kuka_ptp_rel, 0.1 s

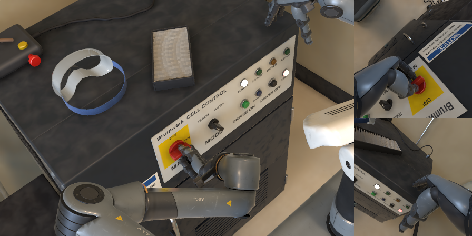R joints 11 84 22 127 82 -91 37, 487 -362 1011, 0 0 -100, 100 0 0, 96, tips 17 -13 122, 29 106 124, 6 107 125, -18 107 121. L joints 92 38 -107 132 29 -91 -56, 502 -2 825, 100 0 -1, 1 -7 100, 5, tips 16 -33 123, 24 -56 124, 6 -54 124, -13 -52 120. Torso joints 478. Camera -74 325 1736, 56 -32 -76, -63 -77 -14

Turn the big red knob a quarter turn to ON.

R: PTP_REL {A1 0.02, A2 0.02, A3 -0.06, A4 -0.03, A5 0.00, A6 0.03, A7 -0.01}
L: PTP_REL {A1 -0.34, A2 0.02, A3 0.20, A4 -0.09, A5 -0.19, A6 0.13, A7 0.61}
L: GRIP(0.0)
L: SET_thumb({thumb_x -2.0, thumb_y 14.9, thumb_z 4.0})
L: SET_index({index_x 1.0, index_y -8.0, index_z 3.0})
L: SET_middle({middle_x 0.0, middle_y -4.0, middle_z 2.0})
L: SET_ring({ring_x 0.0, ring_y -1.0, ring_z 1.0})
